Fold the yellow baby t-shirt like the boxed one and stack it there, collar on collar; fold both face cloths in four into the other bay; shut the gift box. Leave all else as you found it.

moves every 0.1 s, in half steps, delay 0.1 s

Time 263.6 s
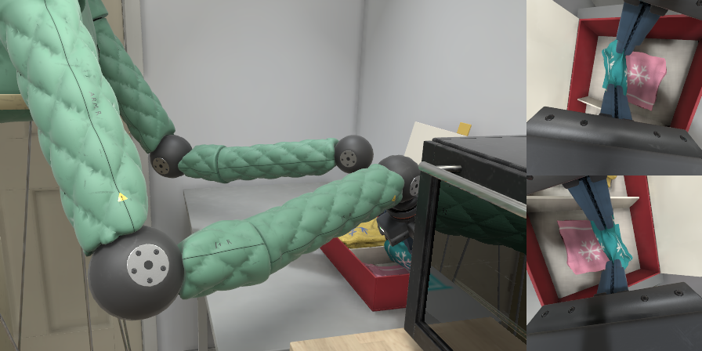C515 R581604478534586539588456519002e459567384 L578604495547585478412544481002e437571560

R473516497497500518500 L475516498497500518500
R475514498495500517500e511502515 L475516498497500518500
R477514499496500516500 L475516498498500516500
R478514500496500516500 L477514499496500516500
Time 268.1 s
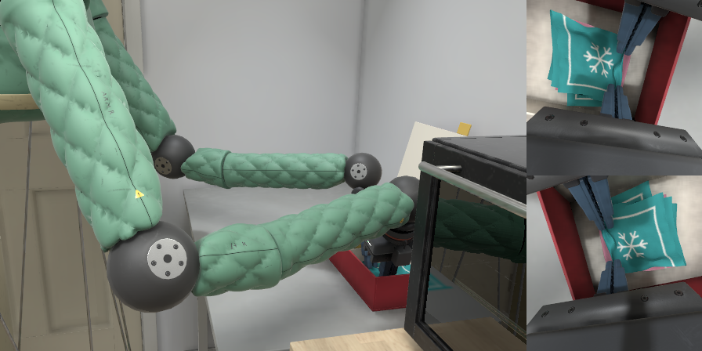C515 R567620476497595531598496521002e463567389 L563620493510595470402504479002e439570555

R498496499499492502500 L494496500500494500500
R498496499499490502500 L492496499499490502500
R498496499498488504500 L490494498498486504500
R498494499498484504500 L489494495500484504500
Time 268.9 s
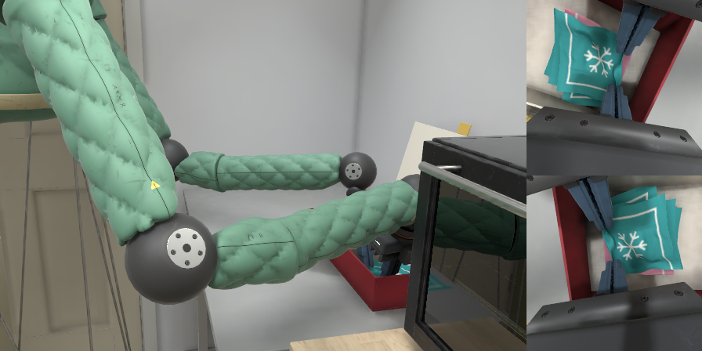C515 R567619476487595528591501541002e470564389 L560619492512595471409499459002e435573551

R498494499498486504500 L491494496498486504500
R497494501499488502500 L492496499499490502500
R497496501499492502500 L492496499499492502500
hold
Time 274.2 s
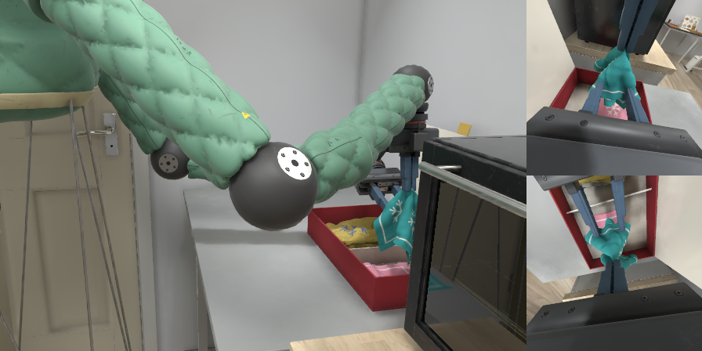C515 R579572488504599487598499522002e501542397 L577586499520534408402500479055e439570553

L497496501500500500536
hold
hold
hold
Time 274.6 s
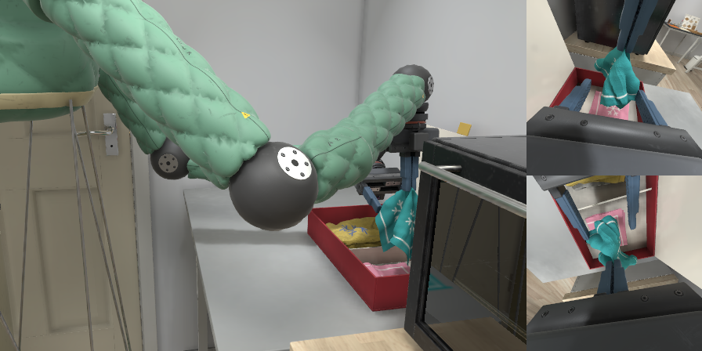C515 R579572488504599487598499522002e501542397 L577586499520534408402500479080e439570553

L497496503
L496496505
L496498509
L495500511
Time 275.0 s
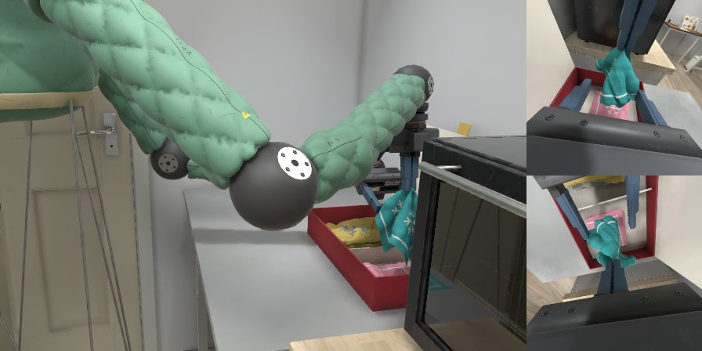C515 R579572488504599487598499522002e501542397 L577586499520534408402500479080e438570554

L495500513
L495500513
L496500514
L496500514
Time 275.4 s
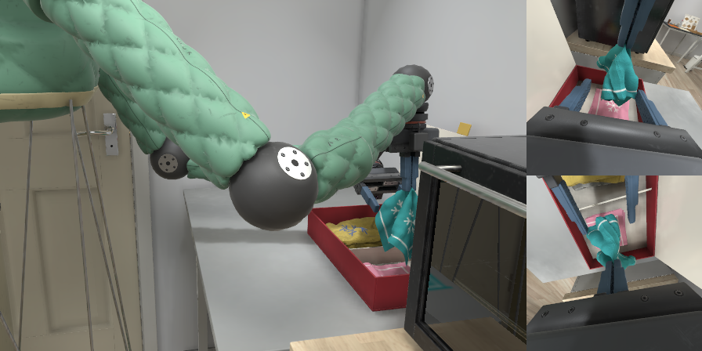C515 R579572488504599487598499522002e501542398 L576587502520534408402500479080e438570555

L495498511
L494498508
L496498505
hold
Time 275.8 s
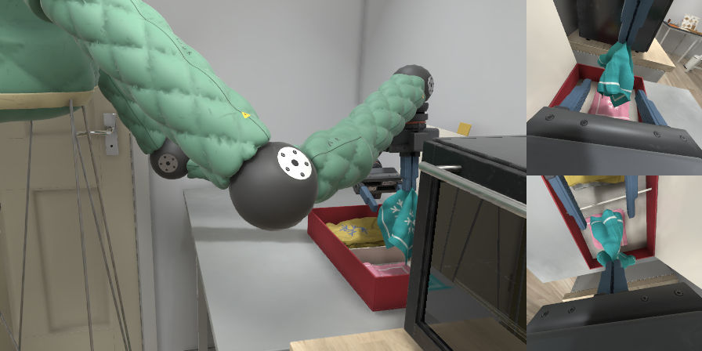C515 R579572488504599487598499522002e501542397 L576587503520534408402500479080e438571556

hold
hold
hold
hold
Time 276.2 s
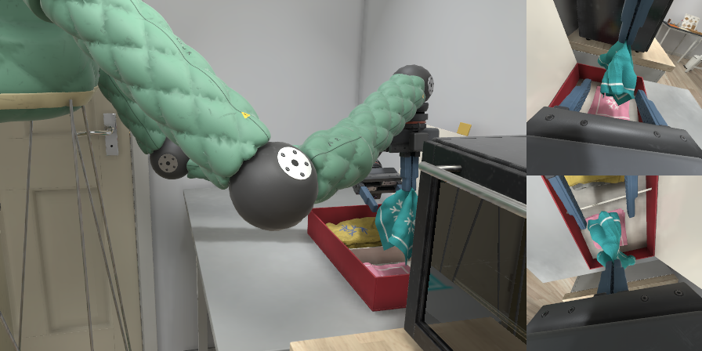C515 R579572488504599487598499522002e501542397 L576587503520534408402500479080e438570556

hold
hold
hold
hold
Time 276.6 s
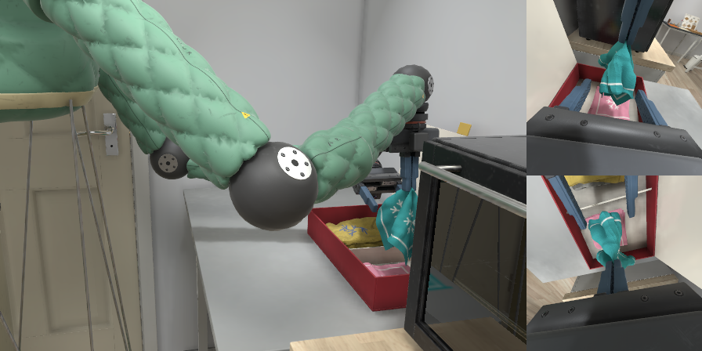C515 R579572488504599487598499522002e501542397 L576587503520534408402500479080e438570556

hold
hold
hold
hold
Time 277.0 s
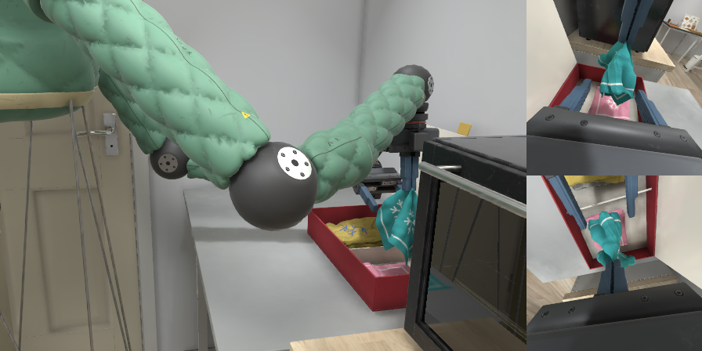C515 R579572488504599487598499522002e501542397 L576587503520534408402500479080e438570556

R497490503503502499500e509492504 L494492508500500500494
R497486503503502497500e513486495 L491486516498498499500
R494480504506502496500e513482490 L488480523496498498494
R491476507509502495500e508486490 L484478528494498498500
R492472508511504494500e503492493 L482474534494496498494
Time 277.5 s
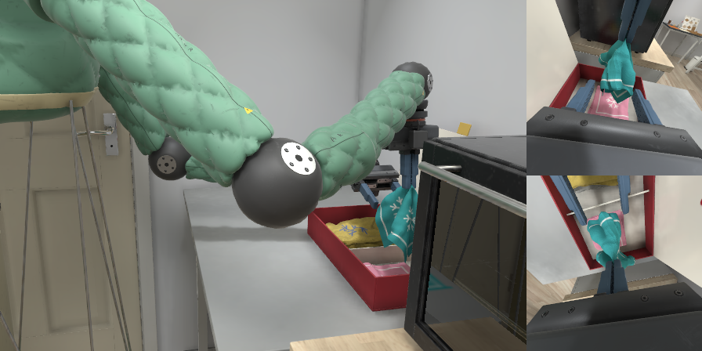C515 R578569489505599490598497521002e502539394 L575584507521532408402500478067e435572558

R490472509511504494500 L479474535494496500500
R488472512511504494500 L478472536494496500494
R488472514511504494500 L477474540493496497500
R488472512511504494500 L476478538493494497495
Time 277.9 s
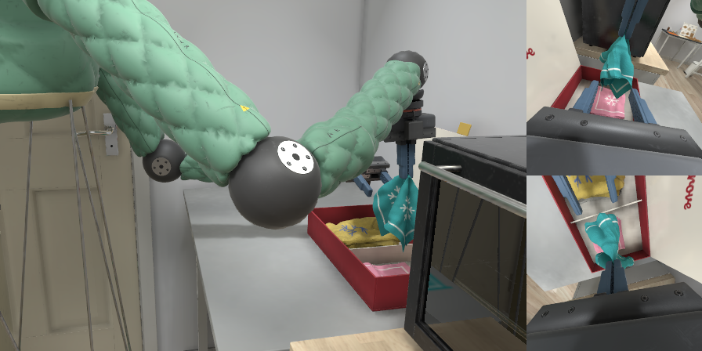C515 R577563491511599499598490517002e501540391 L570579516525527407403500475055e430575560

R488472514511504494500 L475478535493494497500
R482474516509504493500 L472480536492496499500e485508500
R477472519510504491500 L467480536492496499500e480508500
R470472524512504492500 L461480536493494497500e473510502
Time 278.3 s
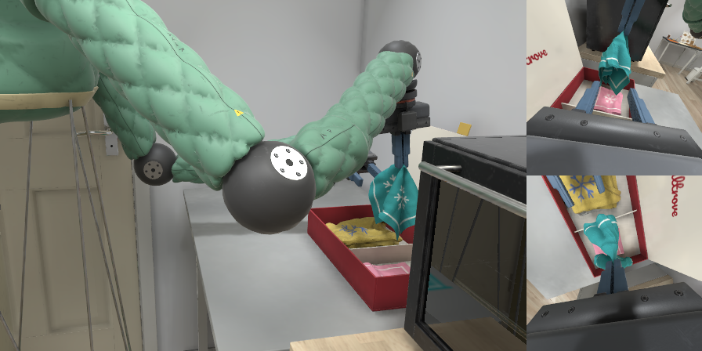C515 R574559494515599505598484513002e499541390 L565575522528523407404500471050e423578561

R464472528512506492500 L457480536493492497500
R457472536512506492500 L451480538491492496500
R454472537511506494500 L450482537491492496500
R451472538509506493500 L448484537493492497500
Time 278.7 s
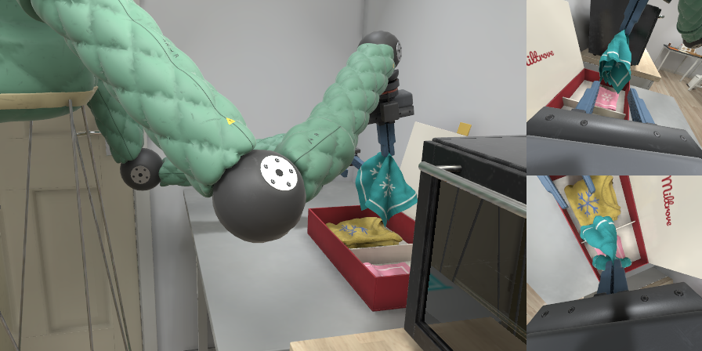C515 R565553501522597514597477507002e496545391 L555572531535516408406501465050e412582561

R450474537510506491500 L447484534493492497500
R448478537510506491500 L446486531491492496500
R448478537511506494500 L446490530491492496500
R452482532509504495500 L452490526493492497500
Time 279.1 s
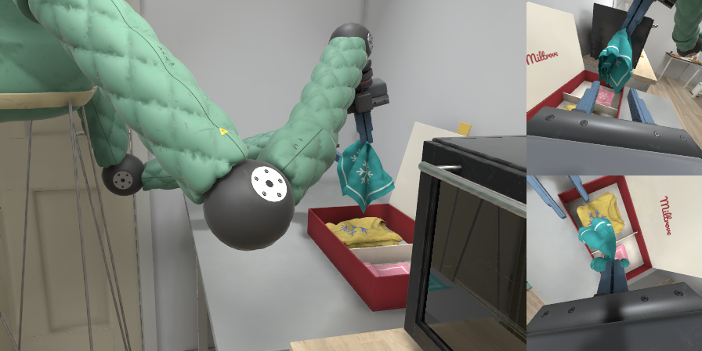C515 R556549508527594520596472501002e492549393 L545569537540511409409501459050e399586560

R455486531509504495500 L455494525494492498500e467508486
R457490525508506492500 L458498523493494497500
R458490523508506492500 L457502519493494497500
R458490523507506494500 L457504519494492498500
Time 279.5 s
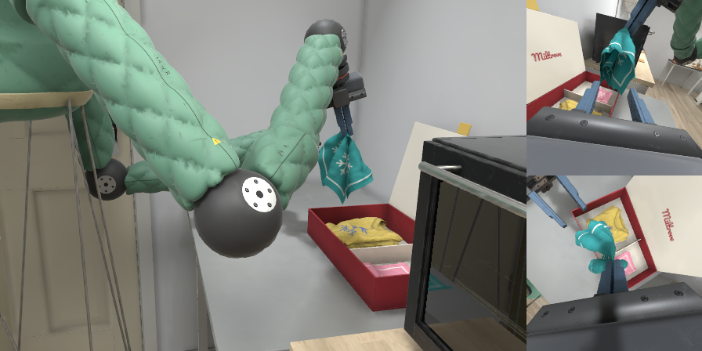C515 R547546514533591524594467496002e489553396 L536569542545505411411500454050e389588557

R455492525507506494500 L456506518495492496500
R453492524507506494500 L456508518493492495500
R454492522507504494500 L456510516493492497500
R457494521507504494500 L459514515494492498500
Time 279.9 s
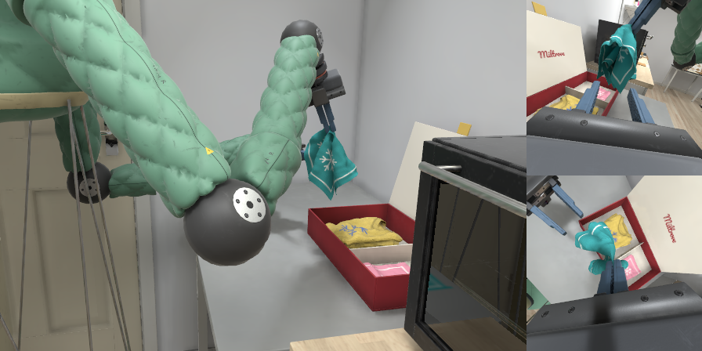C515 R538545519538588528593464490002e485557398 L527571546551501414414500449050e379589553

R458494522505506493500 L461512516495492496500
R461494521504506495500 L462510512495492496500
R463494517504504495500e483518519 L465514511496494498500
R469496513503504497500 L469512511496494498500
